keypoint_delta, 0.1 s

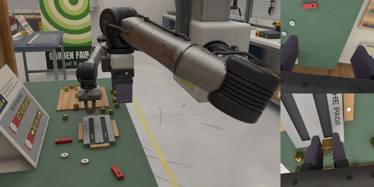R -221 483 1140, 0 100 1, -98 0 -20, 19. L -49 241 688, 0 100 0, 19 0 -98, 94. Base. Camera 551, 0 34 94, 100 0 0

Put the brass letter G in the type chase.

R501503497490501497508500501 L500501501501499500501499500 B500500500
